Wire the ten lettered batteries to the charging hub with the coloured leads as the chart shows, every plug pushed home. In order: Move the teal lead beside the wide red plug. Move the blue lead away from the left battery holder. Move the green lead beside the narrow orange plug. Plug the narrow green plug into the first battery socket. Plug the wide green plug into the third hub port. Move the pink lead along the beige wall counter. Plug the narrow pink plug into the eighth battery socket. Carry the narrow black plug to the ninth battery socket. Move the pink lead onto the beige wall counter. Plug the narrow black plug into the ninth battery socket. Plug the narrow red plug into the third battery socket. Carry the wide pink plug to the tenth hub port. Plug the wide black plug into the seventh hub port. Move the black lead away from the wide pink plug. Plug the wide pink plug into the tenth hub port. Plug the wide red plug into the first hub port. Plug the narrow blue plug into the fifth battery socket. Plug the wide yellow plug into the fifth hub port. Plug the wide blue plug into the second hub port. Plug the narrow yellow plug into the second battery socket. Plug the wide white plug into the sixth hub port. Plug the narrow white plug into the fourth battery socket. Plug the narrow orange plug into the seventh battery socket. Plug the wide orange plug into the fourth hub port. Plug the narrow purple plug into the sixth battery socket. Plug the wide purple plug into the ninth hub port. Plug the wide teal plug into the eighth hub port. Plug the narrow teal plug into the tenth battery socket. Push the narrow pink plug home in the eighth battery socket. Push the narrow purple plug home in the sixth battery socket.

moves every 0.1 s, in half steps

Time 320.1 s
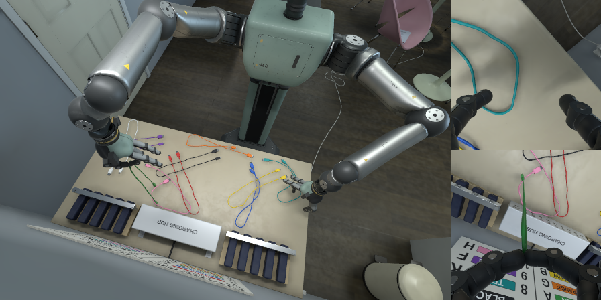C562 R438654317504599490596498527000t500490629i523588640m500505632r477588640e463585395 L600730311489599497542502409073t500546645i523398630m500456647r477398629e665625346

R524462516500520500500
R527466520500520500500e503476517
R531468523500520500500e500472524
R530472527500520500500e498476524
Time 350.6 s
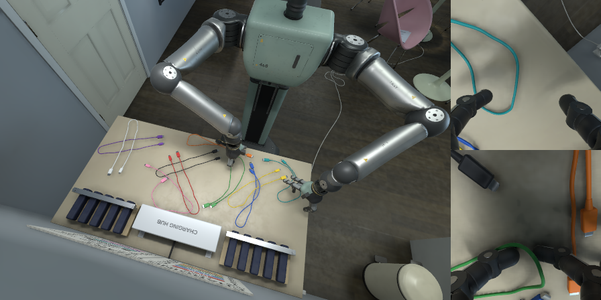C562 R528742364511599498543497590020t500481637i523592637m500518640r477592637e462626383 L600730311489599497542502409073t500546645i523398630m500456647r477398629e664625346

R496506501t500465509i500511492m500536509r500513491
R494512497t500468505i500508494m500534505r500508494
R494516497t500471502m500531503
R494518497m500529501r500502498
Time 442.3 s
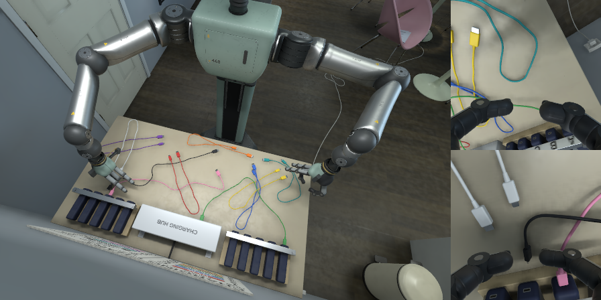C562 R385732334494599488589500454025t500478629i523603629m500521631r477603629e388637413 L599709320480597486557500418025t500523629i523397629m500480631r477397629e654626389

R510500502 B502495500
R514500504 B502493500
R516498504 B502492500
R517498505 B503491500
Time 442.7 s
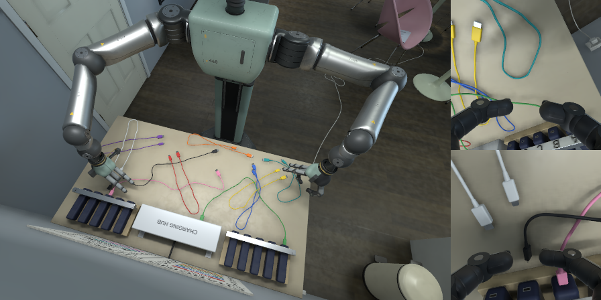C562 R385732334494599488589500455025t500478629i523603629m500521631r477603629e385637413 L596709319480597486557500418025t500523629i523397629m500480631r477397629e651626389

R522500503 B503490500
R522500501 B503489500
R524500504 B504488500
R528498504 B505487500
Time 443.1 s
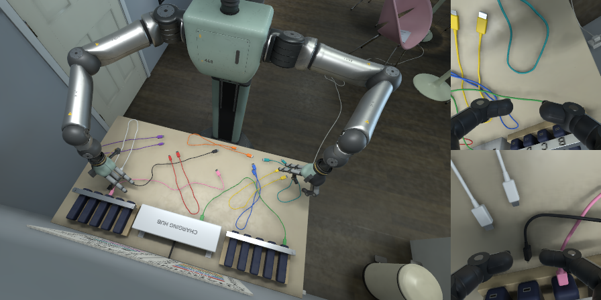C562 R385732334494599488589500455025t500478629i523603629m500521631r477603629e380638412 L591709319480597486557500418025t500523629i523397629m500480631r477397629e646626389

R528500504 B505487500
R528500504 B504486500
R530498505 B504485500
R532498505 B505485500
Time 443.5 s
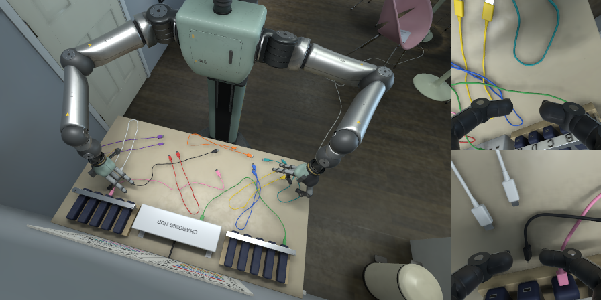C562 R385732334494599488589500454025t500478629i523603629m500521631r477603629e374638411 L584709319480597486557500418025t500523629i523397629m500480631r477397629e639626389

R534498505 B505485500
R534500503 B505484500
R534500501 B505484500
R530500503 B505485500
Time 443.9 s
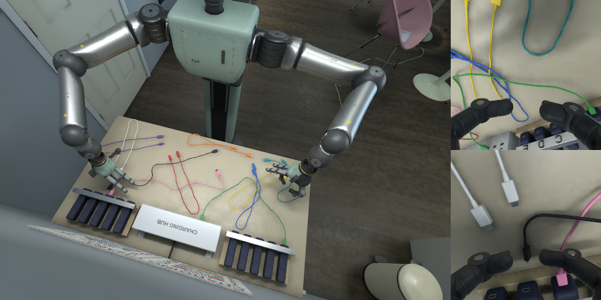C562 R385732334494599488589500455025t500478629i523603629m500521631r477603629e368639410 L577709319480597486557500418025t500523629i523397629m500480631r477397629e632626388

R532498505 B505485500
R532496505 B505484500
R532498505 B505485500
R530500505e511494483 B505485500
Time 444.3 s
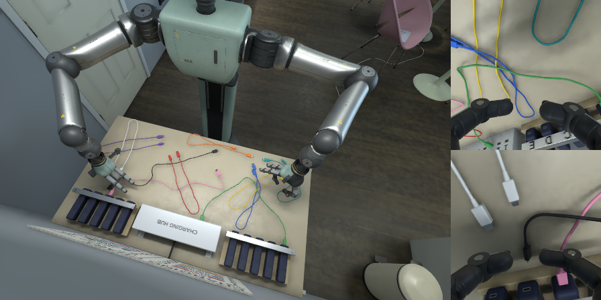C562 R385732334494599488589500454025t500478629i523603629m500521631r477603629e362640408 L570709318480597486557500418025t500523629i523397629m500480631r477397629e625626388

R530500503e510496485 B505486500
R526498502 B504487500
R525500506 B504488500
R526496504 B504488500
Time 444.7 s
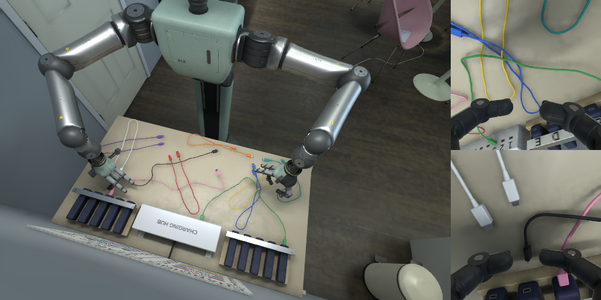C562 R385732334494599488589500455025t500478629i523603629m500521631r477603629e358639405 L564709318480597486557500418025t500523629i523397629m500480631r477397629e619626388

R524496504 B503489500
R518500503 B503490500
R516500502 B503492500
R516498502 B503493500
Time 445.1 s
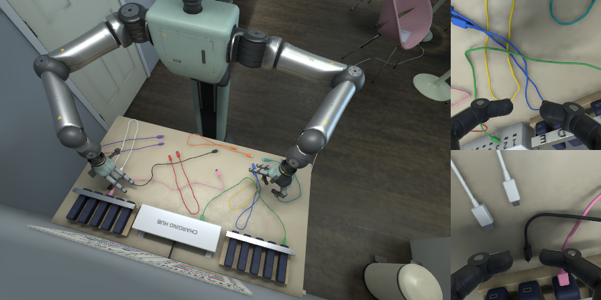C562 R385732334494599488589500454025t500478629i523603629m500521631r477603629e354640403 L559709318480597486557500418025t500523629i523397629m500480631r477397629e614626387

R514498502 B502494500
R510498504 B501495500
R506498503 B501496500
R504498503
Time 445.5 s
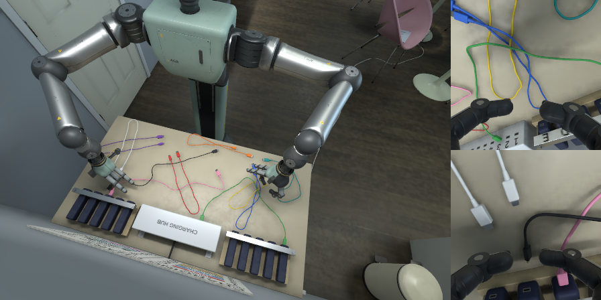C562 R385732334494599488589500455025t500478629i523603629m500521631r477603629e353640403 L557709318480597486557500418025t500523629i523397629m500480631r477397629e612626387

hold
hold
hold
R499498504
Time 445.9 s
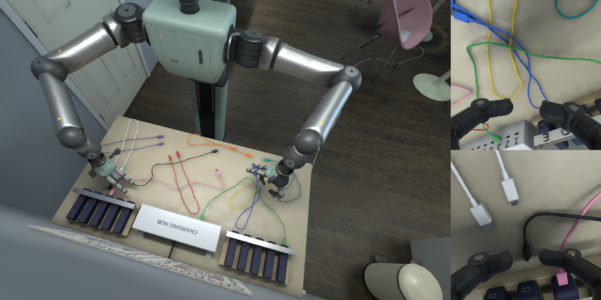C562 R385732333494599488589500455025t500478629i523603629m500521631r477603629e353640402 L557709318480597486557500418025t500523629i523397629m500480631r477397629e612626387

hold
hold
hold
R498512500499500496500t500503500m500498500
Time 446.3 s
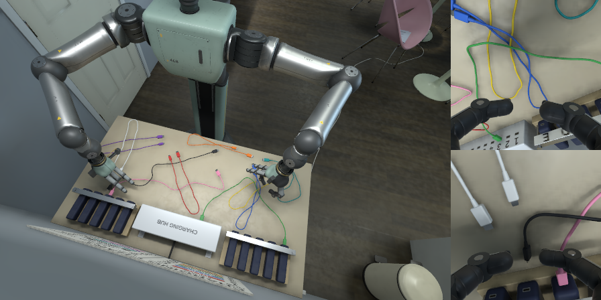C562 R385733333494599488589499455025t500478629i523603629m500520631r477603629e353640402 L557709318480597486557500418025t500523629i523397629m500480631r477397629e612626387

R496526497495500493500t500506500m500495500
R494534499495500493500
R496534499497500493500t500501500m500498500
R498532500497500495500t500503498i500498502m500493497r500498502
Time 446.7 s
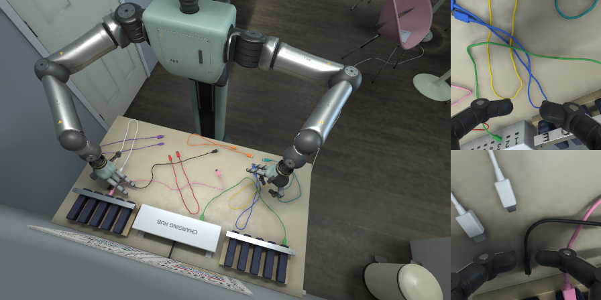C562 R384740333499599485589494454016t500483629i523602629m500516630r477603629e352644405 L557709318480597486557500418025t500523629i523397629m500480631r477397629e612626387

R498528500t500499500i500500501m500499500r500500501
R500520502m500499500
R500512502t500505498i500497503m500491496r500497503
R500504502t500500501i500499500m500500501r500500499
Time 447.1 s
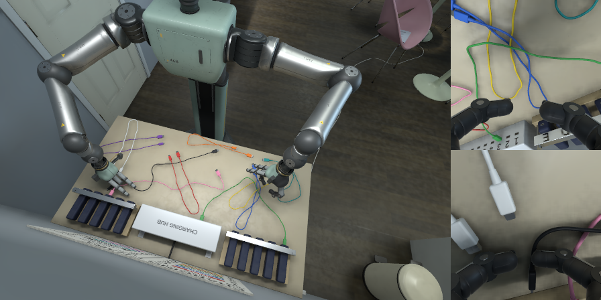C562 R384744332500599484589493455009t500484628i523600631m500511628r477601631e352646405 L557709318480597486557500418025t500523629i523397629m500480631r477397629e612626387

Rt500503499m500497499r500501499
Rt500499501i500503497m500505503r500503497
Rm500505503r500503497
Rm500506503r500504497
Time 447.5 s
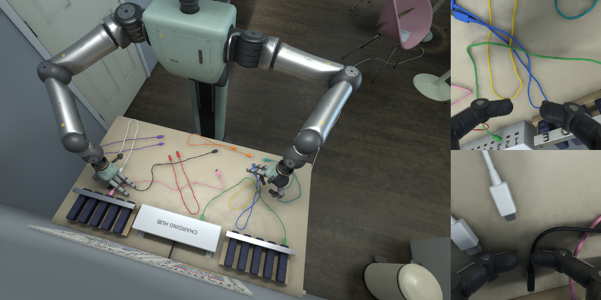C562 R384744332500599484589493455011t500484629i523600632m500513630r477600632e352646405 L557709318480597486557500418025t500523629i523397629m500480631r477397629e612626387

Ri500504496
Rm500504502r500503497
Rt500501500i500503497r500501499
Rt500504500m500497501
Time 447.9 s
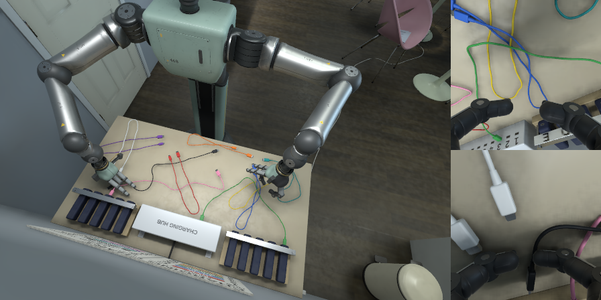C562 R384744333500599484589493455013t500484629i523600632m500514630r477603629e352646405 L557709318480597486557500418025t500523629i523397629m500480631r477397629e612626387

Rt500505501m500496501
Rt500505500i500503497m500496500
Rt500504500m500495500
Rt500504500m500495500
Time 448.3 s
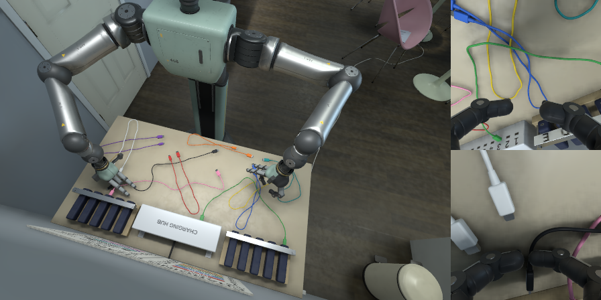C562 R384744332500599484589493455003t500489629i523599632m500510630r477603629e352646405 L557709318480597486557500418025t500523629i523397629m500480631r477397629e612626387

hold
Rt500504500m500496501
Rt500504500m500496501
Rt500504500m500495501
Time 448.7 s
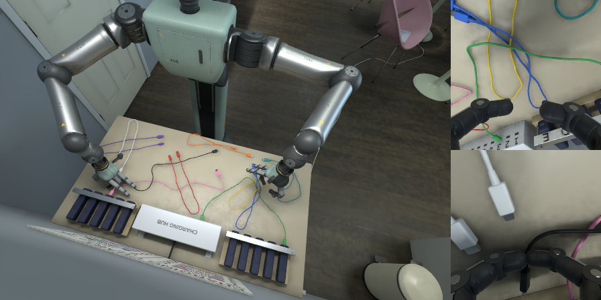C562 R385744332500599484589493455000t500492630i523599632m500507631r477603629e352646405 L557709318480597486557500418025t500523629i523397629m500480631r477397629e612626387

Rt500505500m500495500
Rt500505499m500494499
Rt500501498m500497498
Rt500503497i500502498m500494497r500497502
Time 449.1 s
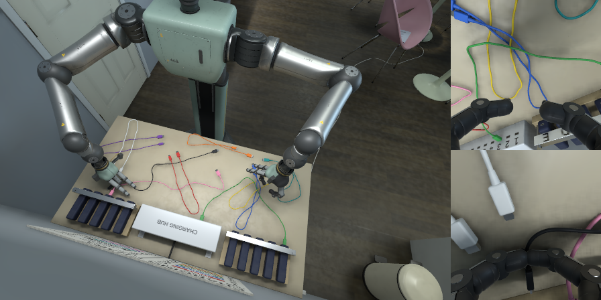C562 R385744332500599484589493455000t500493630i523599633m500506631r477603629e352646405 L557709318480597486557500418025t500523629i523397629m500480631r477397629e612626387

Rt500505496i500499501m500491495r500494505
Rt500506496i500496503m500490495r500494505
Ri500494504r500494505
Ri500494505r500494505
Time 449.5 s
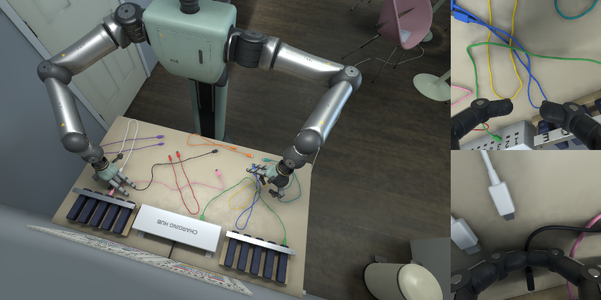C562 R384744332500599484589493455000t500493630i523595636m500506631r477596635e352646405 L557709318480597486557500418025t500523629i523397629m500480631r477397629e612626387

Ri500493505r500493505
R498500502r500493504
R498496502i500493504r500493504
R498490502i500493504r500493504
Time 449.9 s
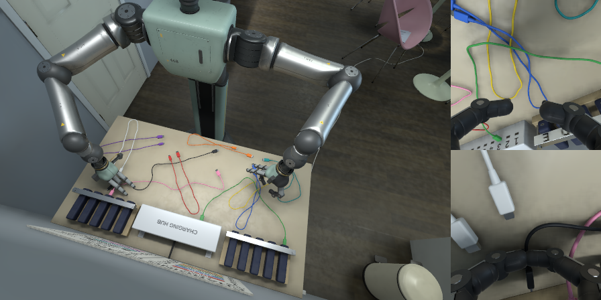C562 R384743332500599484589493455000t500493630i523591638m500505631r477588640e352646405 L557709318480597486557500418025t500523629i523397629m500480631r477397629e612626387

R497482504i500493504r500493504
R493478505499500494500i500493504r500493504
R487478508496498485500i500493504r500493503
R482478513493498479500i500493504
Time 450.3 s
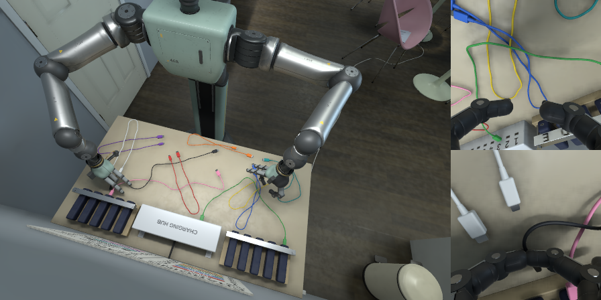C562 R383739333507598482588486455000t500493630i523583643m500505631r477580644e349645409 L557709317480597486557500418025t500523629i523397629m500480631r477397629e612626387

R482478513493498477500
R477482517494498473500i500496502r500499501
R469486519493498467500m500490494
R462488522491498464500
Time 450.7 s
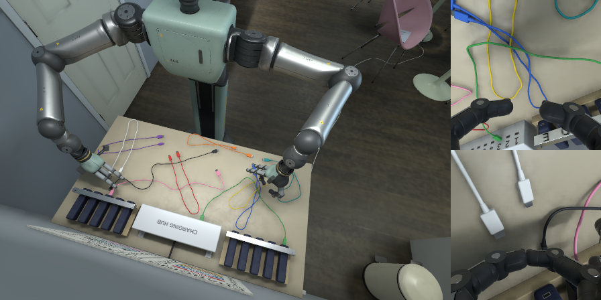C562 R377735337528593477583464458000t500493630i523579645m500506631r477578645e342644421 L557709318480597486557500418025t500523629i523397629m500480631r477397629e612626387

R460488522489500464500t500505496m500492495
R462494524492500462500i500501499r500502499
R464498525492502460500i500502499
R464500521494504461500t500506496m500491495
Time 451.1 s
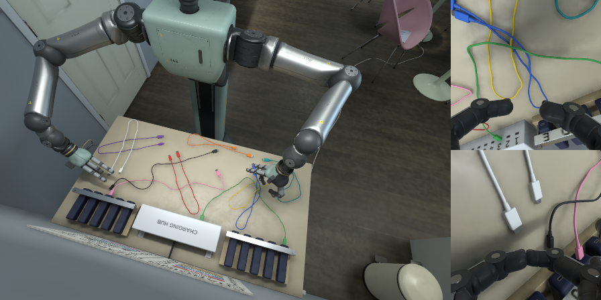C562 R370734341553580471569440460000t500493630i523580644m500506631r477579645e338646432 L556709318480597486557500418025t500523629i523397629m500480631r477397629e612626387

R464502521494502463500t500502498i500501500m500496498
R473506518498502471500i500504498m500497498r500505497
R482512513506502485500i500507496r500508496
R491512509511500496500t500502498i500508495r500508495
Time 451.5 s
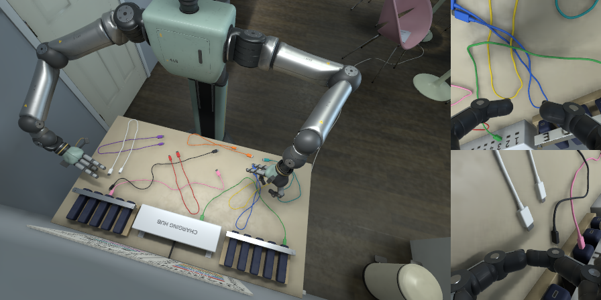C562 R365736344566570471557429458000t500493629i523585642m500506631r477585642e339649432 L556709318480597486557500418025t500523629i523397629m500480631r477397629e612626387

R493512507512498500500m500497498r500506496
R495510505514498502500i500504497r500504498
R499508504513498506500t500501498r500503498
R502506502513498508500i500502499
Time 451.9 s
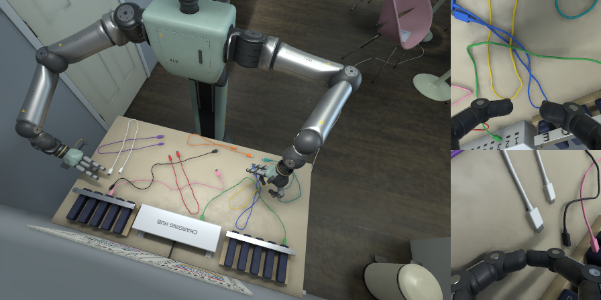C562 R364738345564574479559435453000t500492629i523589639m500506631r477590639e341648426 L556709318480597486557500418025t500523629i523397629m500480631r477397629e612626387

R500508502513498508500
R500504500509498507500m500498498
hold
R502498502
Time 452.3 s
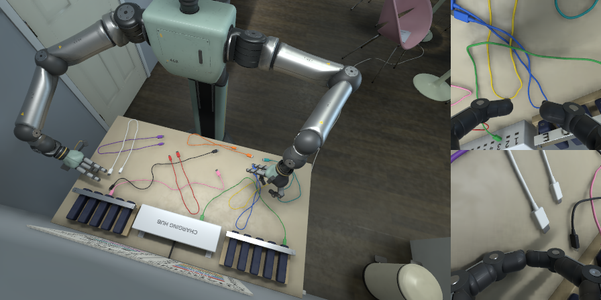C562 R363739345561577484562440450000t500492629i523591638m500506630r477590638e343648421 L556709318480597486557500418025t500523629i523397629m500480631r477397629e612626387

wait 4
R502498502
hold
R502498502t500501499
hold
Rm500498499
R504496501500500502500t500501499m500499499r500501500
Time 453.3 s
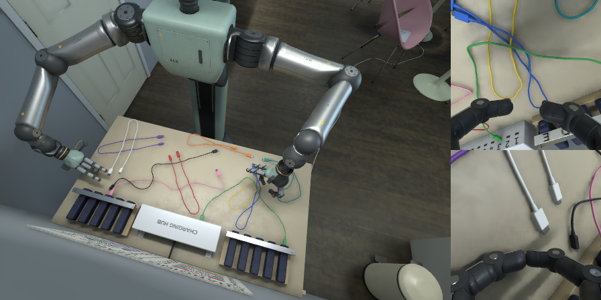C562 R364739345561577484562440450000t500492628i523591638m500506630r477590638e343648422 L556709318480597486557500418025t500523629i523397629m500480631r477397629e612626387

R515480494500500510500t500496500i500504498m500504500r500504498e493482503
R528466488503500523500t500488501i500509494m500512501r500508495
R541466484502502537500t500484501i500511492m500516501r500510492
R547476481503502549500i500506495r500508493
